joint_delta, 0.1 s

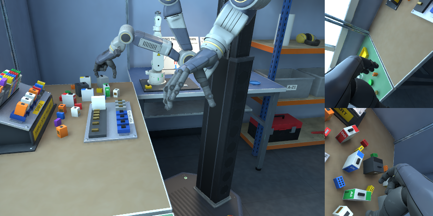R joints 33 -16 -8 124 -22 -73 3, 314 -382 905, -16 -24 -96, 82 -57 0, 44, tips 15 6 124, 14 86 126, 6 44 74, -10 40 66, -21 39 60. L joints -81 30 116 142 0 -93 -77, 341 280 1003, 15 36 -92, -92 38 0, 96, tips 15 12 123, 21 -106 124, 4 -106 125, -13 -107 122, -28 -104 102. Torso joints 658. Base. Camera 727 716 1244, -52 -75 -40, -83 56 3

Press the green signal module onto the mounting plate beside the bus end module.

R503526470486451447606500t500500500i500500500m500500500r500500500l500500500 B500500500
